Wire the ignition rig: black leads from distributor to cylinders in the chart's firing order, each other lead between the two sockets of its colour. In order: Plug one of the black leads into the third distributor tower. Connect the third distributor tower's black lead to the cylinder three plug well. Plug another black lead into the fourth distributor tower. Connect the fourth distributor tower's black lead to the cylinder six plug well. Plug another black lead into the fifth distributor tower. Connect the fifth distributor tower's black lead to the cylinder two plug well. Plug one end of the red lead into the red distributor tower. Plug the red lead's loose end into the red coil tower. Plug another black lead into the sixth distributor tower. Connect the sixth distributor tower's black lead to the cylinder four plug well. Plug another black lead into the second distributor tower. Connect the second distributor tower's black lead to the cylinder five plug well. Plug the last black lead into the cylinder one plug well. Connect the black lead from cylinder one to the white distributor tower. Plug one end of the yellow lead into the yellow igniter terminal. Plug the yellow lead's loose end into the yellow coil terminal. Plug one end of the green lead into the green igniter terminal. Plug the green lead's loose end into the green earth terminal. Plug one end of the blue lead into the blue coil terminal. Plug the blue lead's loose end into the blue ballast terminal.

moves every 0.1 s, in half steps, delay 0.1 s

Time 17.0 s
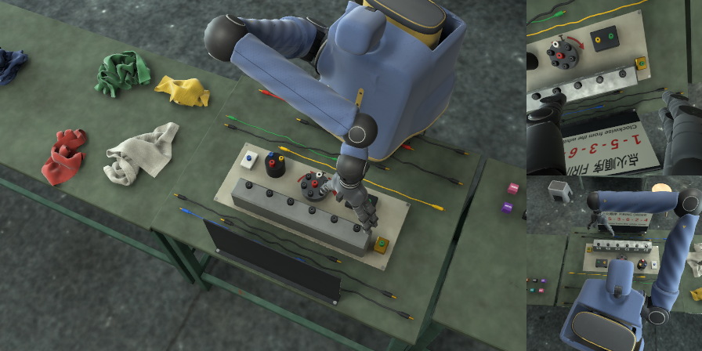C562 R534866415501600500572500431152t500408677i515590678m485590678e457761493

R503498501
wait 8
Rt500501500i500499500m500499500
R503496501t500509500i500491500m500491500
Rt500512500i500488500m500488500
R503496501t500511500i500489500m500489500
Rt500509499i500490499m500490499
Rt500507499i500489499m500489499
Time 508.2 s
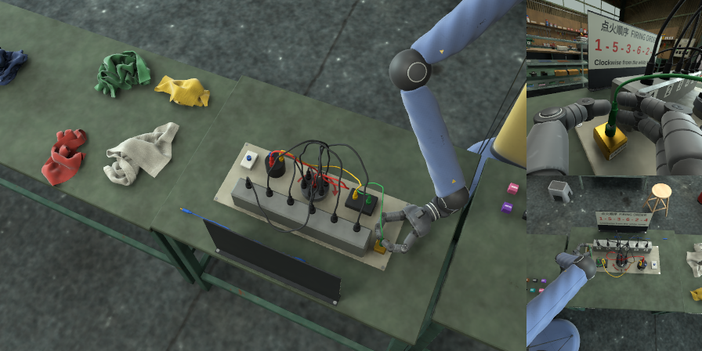C562 R563917407411513457456497590007t500483660i515511661m485513661e584809498

Rt500501499i500494499
Ri500497499
Rt500509495i500494496m500494497
Rt500516490i500488492m500488494
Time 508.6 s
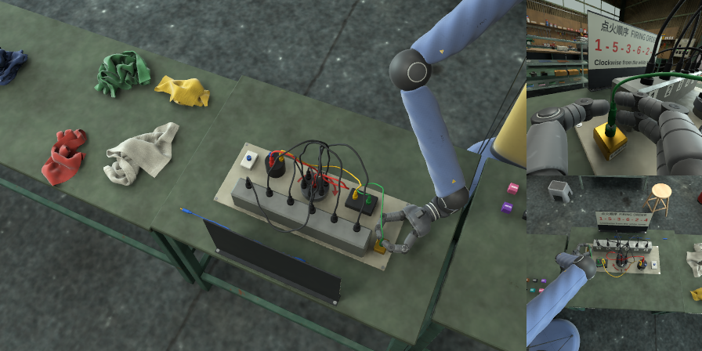C562 R563917407411513457456497590006t500483659i515509661m485513660e584809497

Rt500521486i500484489m500484491
Rt500520487m500485492
hold
Ri500485491
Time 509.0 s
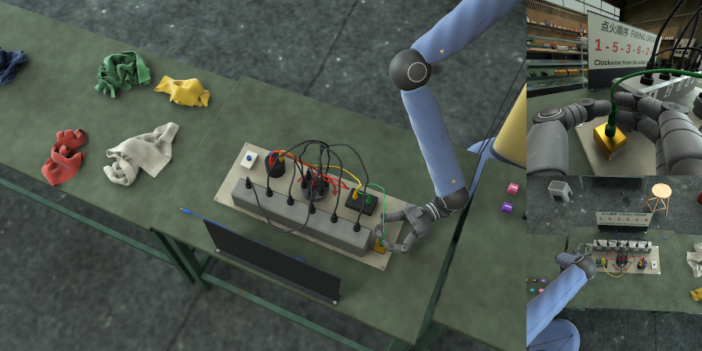C562 R563917407411513457456497590002t500485658i515508660m485512659e584809498

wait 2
R506506499
R511516500
R512524502
R506528499
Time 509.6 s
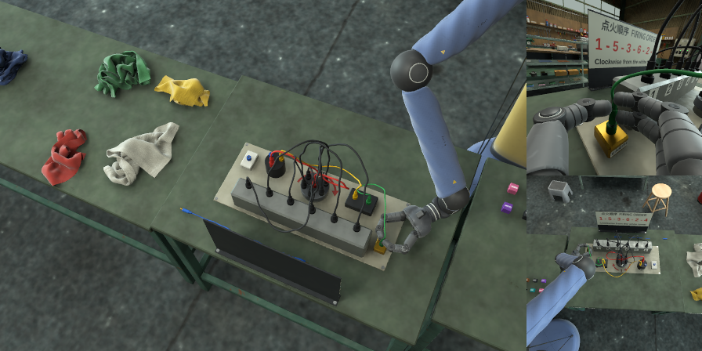C562 R563918407411512457456497590002t500486658i515508659m485512659e585811496

R504530500
R505534502
R505534502
R505532502
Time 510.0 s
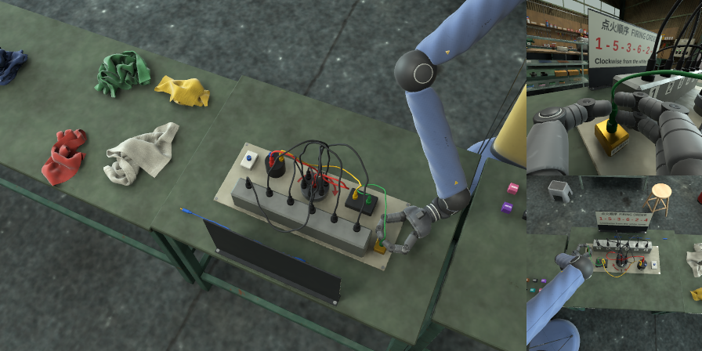C562 R563918407411512457456497590002t500486658i515509659m485512659e586810495

R505520502
R505508502
R505506502
hold
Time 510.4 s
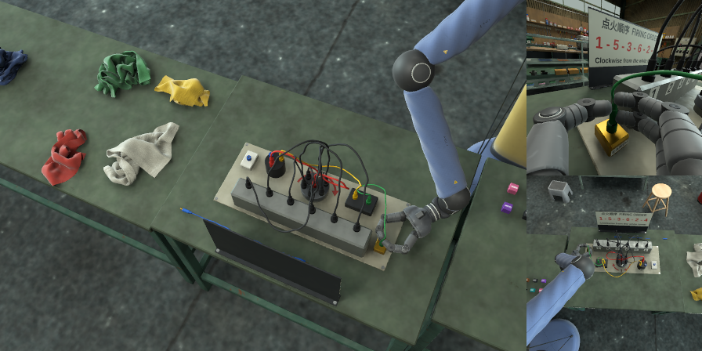C562 R563918407411514457456496590002t500486658i515508659m485512659e585810496

hold
R507504501
R507500501
R506496499
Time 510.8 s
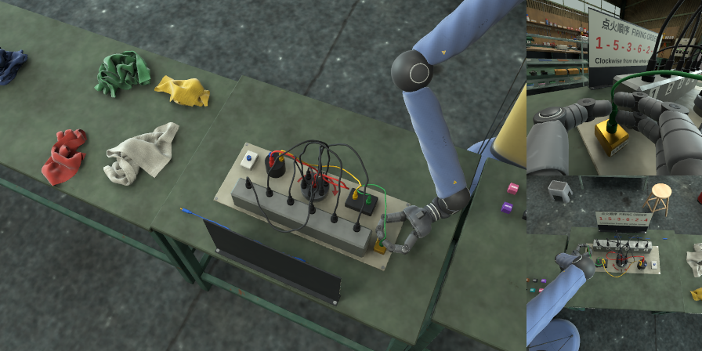C562 R563918407411513457456496590002t500486658i515508659m485512660e585810497

R504492500
hold
hold
R507498501
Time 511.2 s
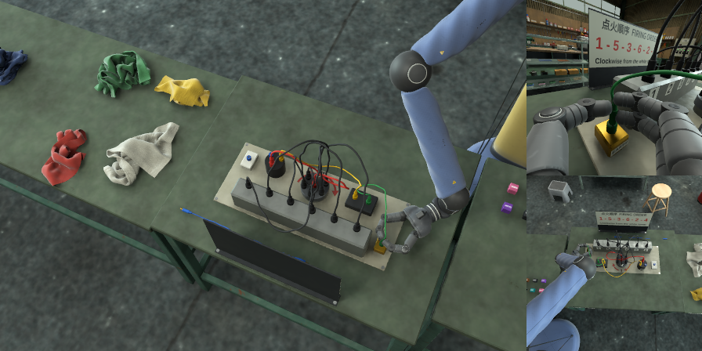C562 R563918407411513457456496590001t500486658i515507659m485512660e584810497

R504504500
R504500500t500513492i500491495m500489494
R505498502t500503497i500502499m500498498
R504498500t500496500i500509501m500505500
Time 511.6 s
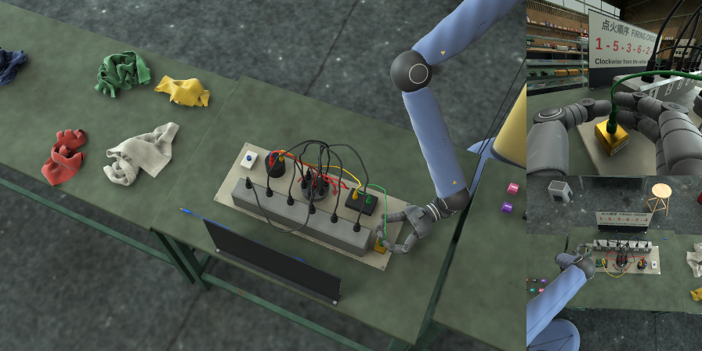C562 R563918407411513457456497590003t500485658i515508660m485513660e585811497

R505498502t500495500i500510500m500505500
R513494505i500509501m500505501
R519488509i500505500
R527486512i500501500m500501500
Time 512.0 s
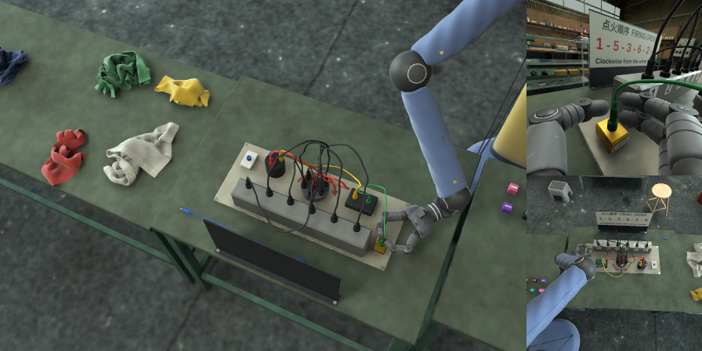C562 R565917407411513457456497590015t500481658i515519660m485518660e584812499

R533488516i500499500
R524492510
R510494502t500501500m500499500
hold
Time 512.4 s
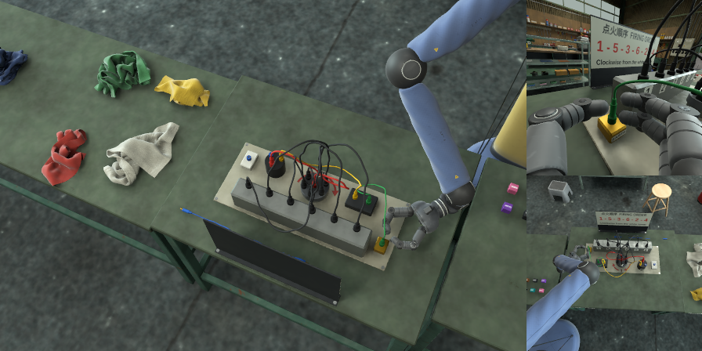C562 R569916409411513457456497590015t500480658i515518660m485518660e582815503

R503498501
hold
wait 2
R505498502
R505498502
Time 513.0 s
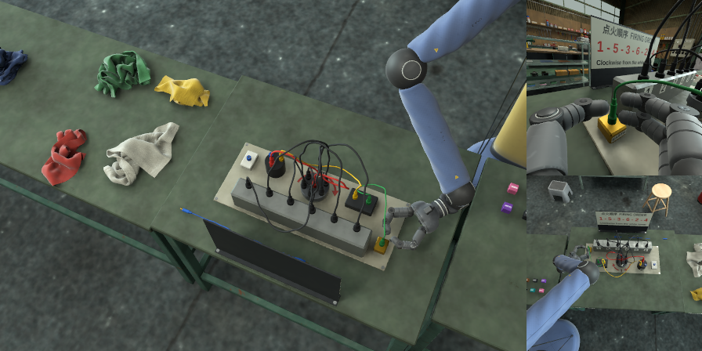C562 R569916410411513457456497590014t500481658i515518660m485517660e582815503

hold
hold
R524492510498500496500
R546486522496500491500
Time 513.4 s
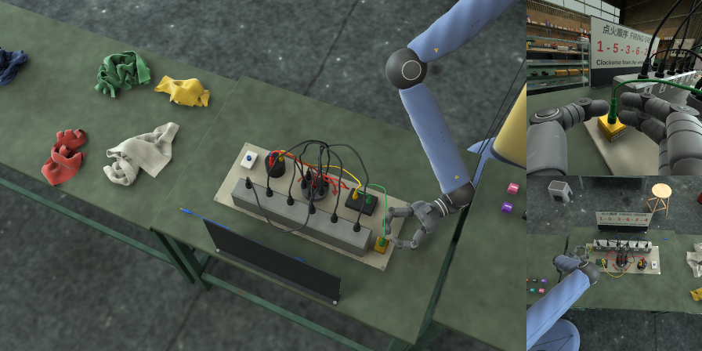C562 R571915410411514457456497590014t500481658i515518660m485517660e582816505

R562480534493500483500
R567472541489500474500
R559466547480502458500
R544462548472502449500
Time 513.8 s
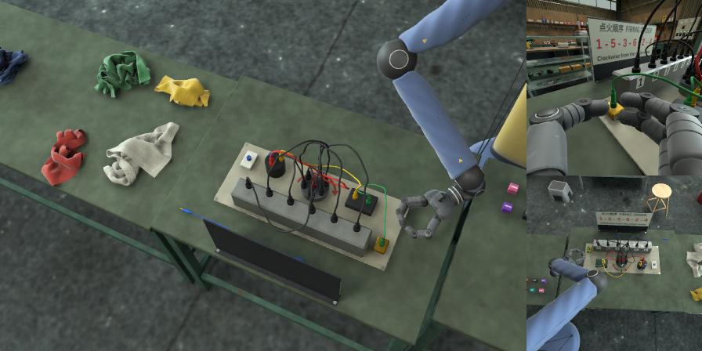C562 R584911419415529456458515590014t500481658i515518660m485517660e575819522

R530464546470502445500
R524466542472504444500
R518464542473508442500e453378557
R514462544474510439500e453380583
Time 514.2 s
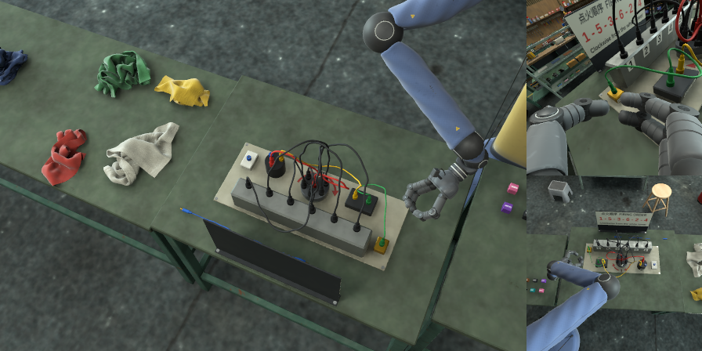C562 R589904428430550450475549584014t500481658i515518660m485517660e565799535

R512464549476514438500e459410604
R512464549478516438500e470440624
R508466551480522437500e480458626
R505468552483526435500e488468627
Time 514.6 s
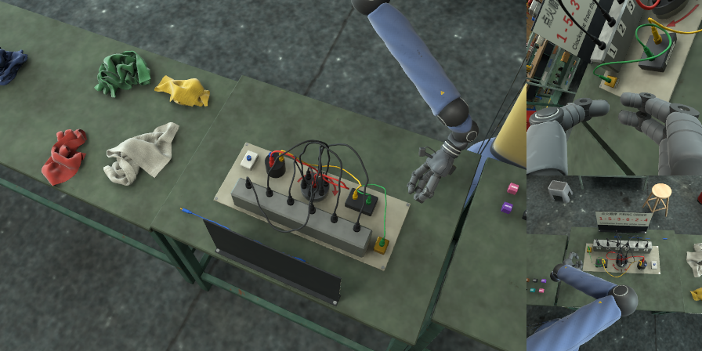C562 R592898440451569447513566574014t500481658i515518660m485517660e558787559

R501474558488532436500e495470617
R496478562493538438500
R491482567497544442500
R487486573503550446500
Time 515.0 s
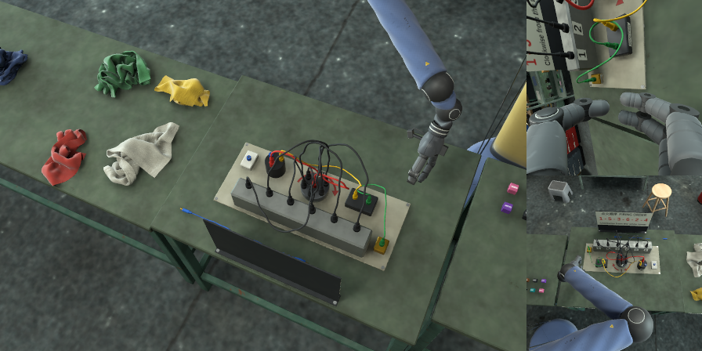C562 R591894453472583452560554558014t500481658i515518660m485517660e557781581

R484490576509554450500
R483492577514558455500
R480496576518560460500e503478532
R478500577520562465500e502478521
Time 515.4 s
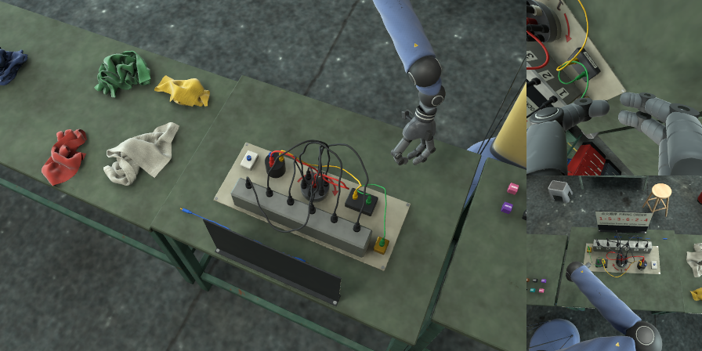C562 R588893470485594468593524528014t500481658i515518660m485517660e558776592

R477500579524564470500
R480502580526564474500
R480500571524560479500e502488504
R483500562523554484500e498482496
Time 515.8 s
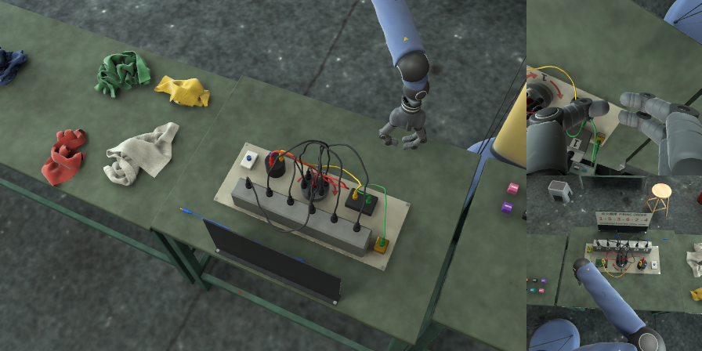C562 R583894487495599488599503484014t500481658i515518660m485517660e559773595

R486498549519542490500
R490498537517532493500
R495500524511520495500
hold
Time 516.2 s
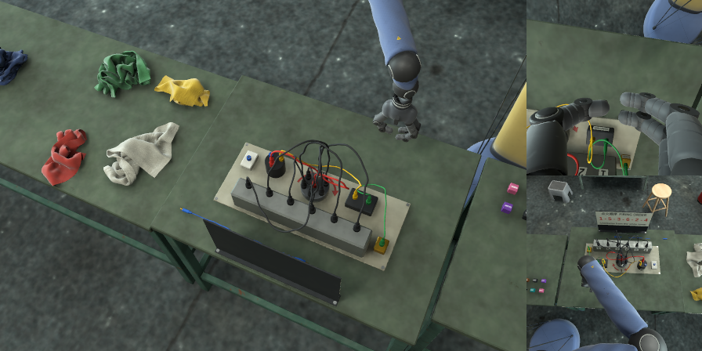C562 R580894496500600500592500461014t500481658i515518660m485517660e559772595

hold
hold
hold
hold
R502496499
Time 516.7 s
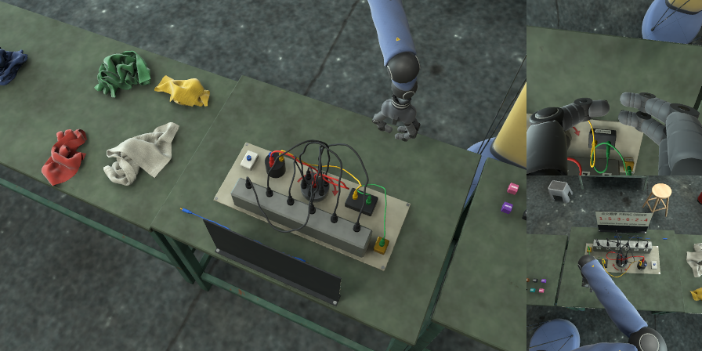C562 R580894496500600500592500460014t500481658i515518660m485517660e559772595

hold
R504496498
hold
hold
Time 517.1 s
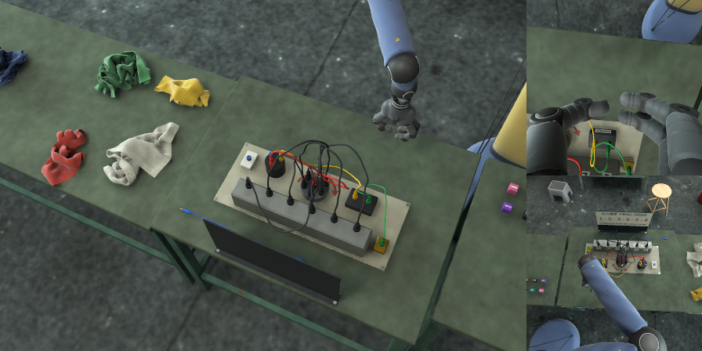C562 R580894496500600500592500460014t500481658i515518660m485517660e559772594

hold
B500499500
B500497501
B501494501
B501490501
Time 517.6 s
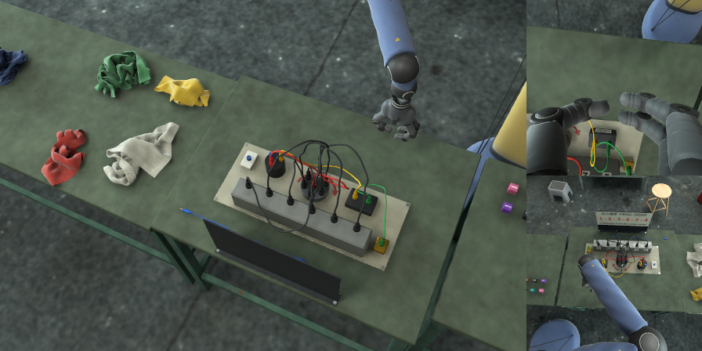C562 R579894496500600500592500461014t500481658i515518660m485517660e557772595

B501488502
B502485502
B502482502
B502480503
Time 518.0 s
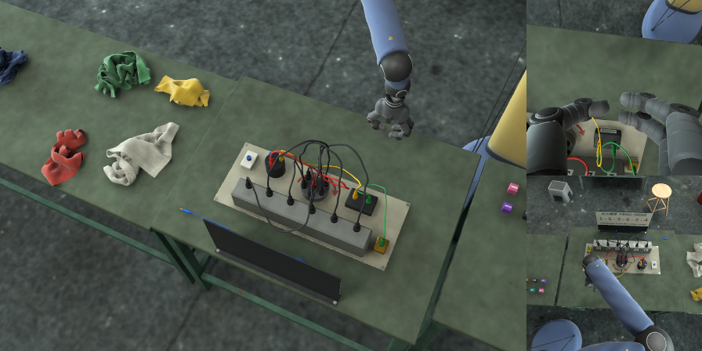C562 R573894498500600500592500461014t500481658i515518660m485517660e551772597

B502478504
B503475504
B503472504
B503470504
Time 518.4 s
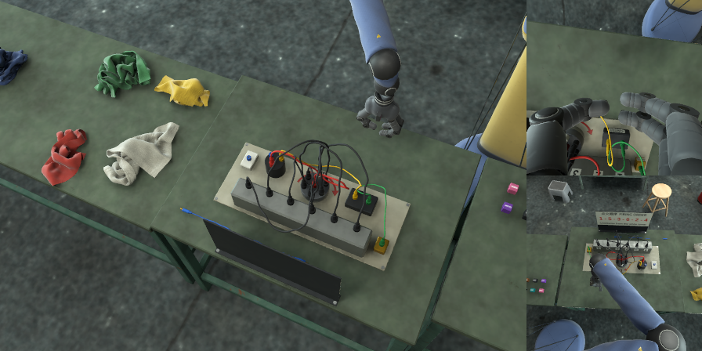C562 R564894501500600500593500462014t500481658i515518660m485517660e541772599

B504468505
B504466505
B504464505
B504462506
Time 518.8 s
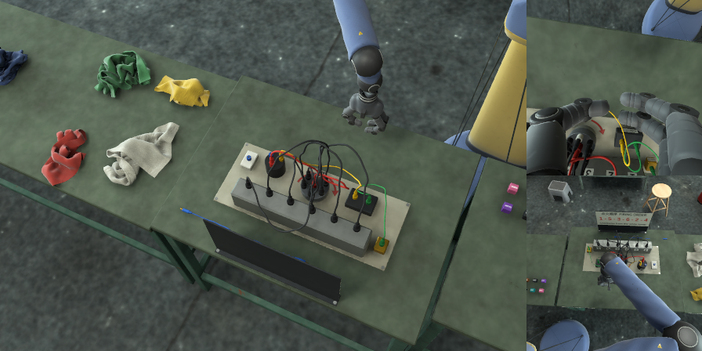C562 R552894505500600500593500464014t500481658i515518660m485517660e527772603

B504461506
B504459506
B505458506
B505457506
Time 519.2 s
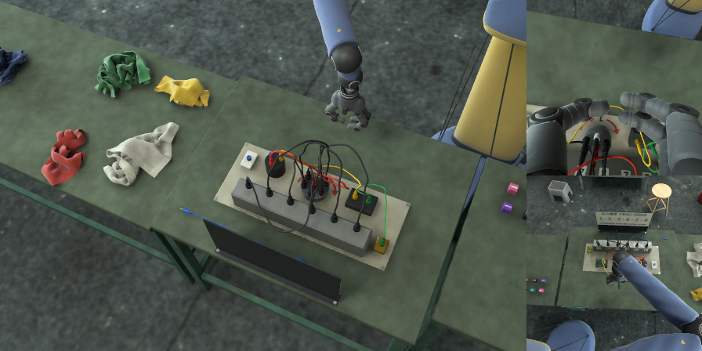C562 R537894509500600500594500465014t500481658i515518660m485517660e510772606

B505457506
B505456506
B505455507
B505455507
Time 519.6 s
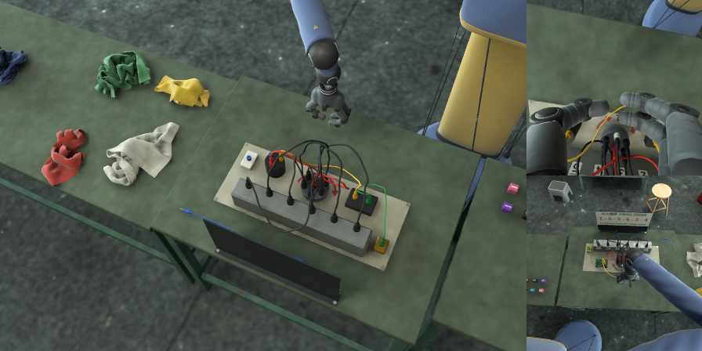C562 R520894513500600500594500467014t500481658i515518660m485517660e491772610

B505454507
B505454507
B505455506
B505455506
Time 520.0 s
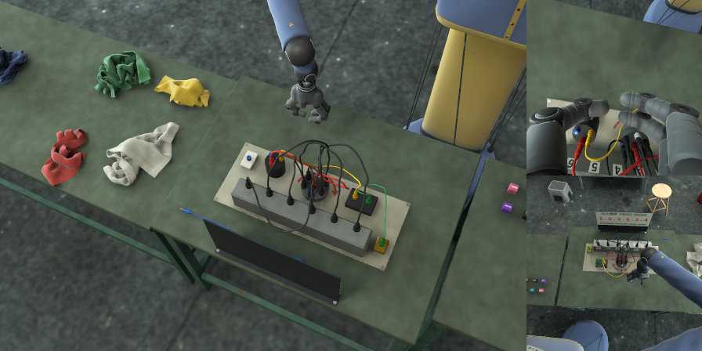C562 R503894518500600500595500469014t500481658i515518660m485517660e472772614

B505456507
B505457507
B505457506
B504458506
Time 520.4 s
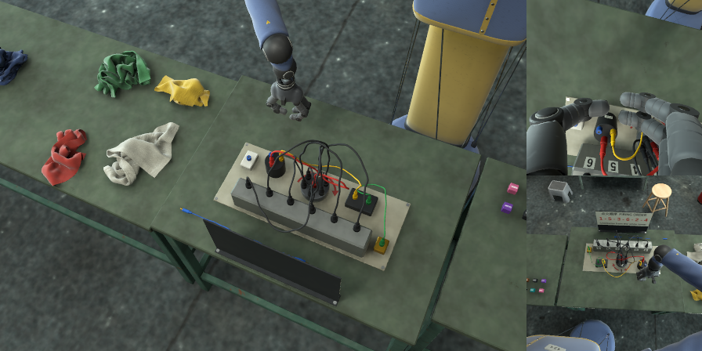C562 R486894521500600500596500471014t500481658i515518660m485517660e453772617

B504460506
B504462506
B504463505
B504465505
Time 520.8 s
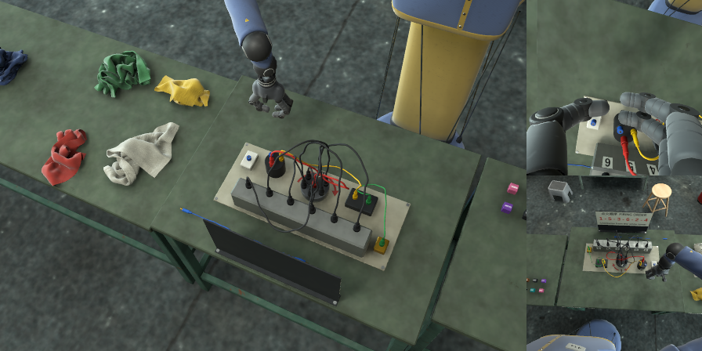C562 R471894525500600500596500473014t500481658i515518660m485517660e437772619

B504466505
B504469505
B503470504
B503473504
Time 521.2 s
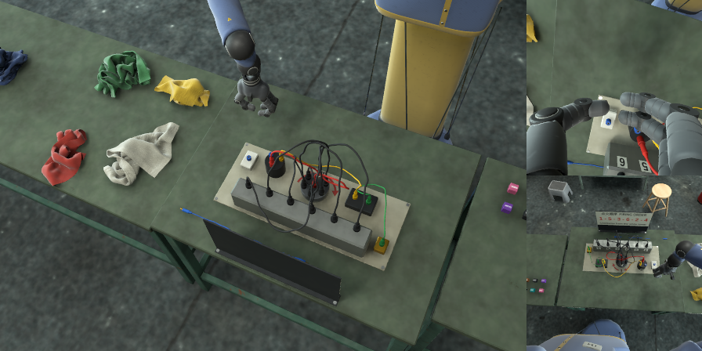C562 R459894527500600500597500474014t500481658i515518660m485517660e423772621

B503476504
B502478503
B502480503
B502483503
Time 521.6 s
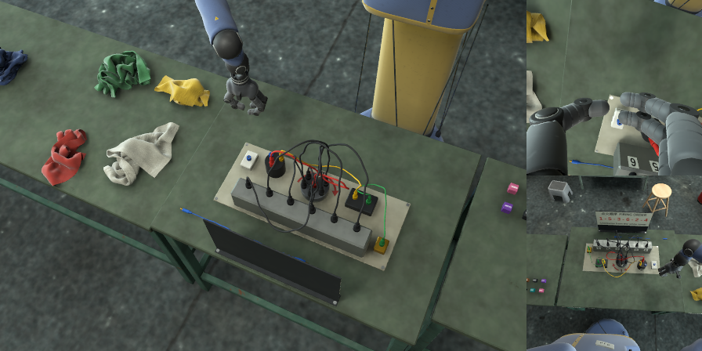C562 R450894528500600500597500475014t500481658i515518660m485517660e413772622

B502486502
B501488501
B501491501
B501494501
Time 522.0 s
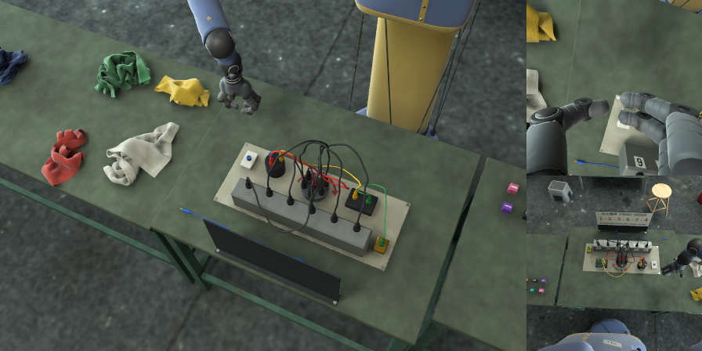C562 R445894529500600500597500476014t500481658i515518660m485517660e408772623

hold
hold
R501496497500502500500
R490498482500514500500
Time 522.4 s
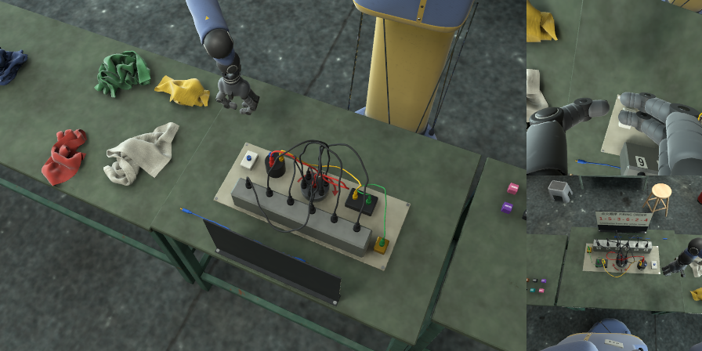C562 R445894529500600500597500475014t500481658i515518660m485517660e408772623

R476502464501528502500
R461504443500544504500
R451506425500556504500
R444508409498564505500e504506429
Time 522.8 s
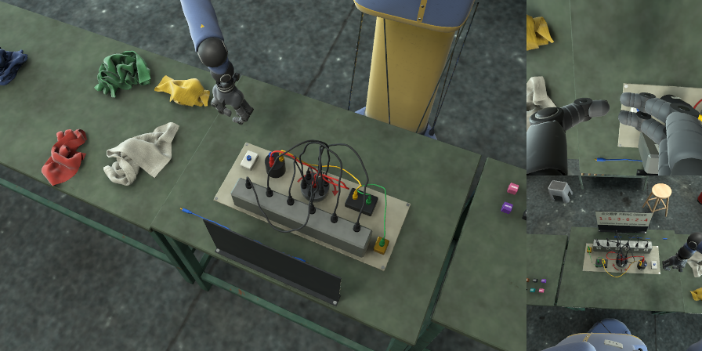C562 R436895517499600501584501446014t500481658i515518660m485517660e408773613

R440508399497570508500e508504416
R440508395497570508500e513512408
R442510394497566508500e518518403
R442514394495564509500e521520402
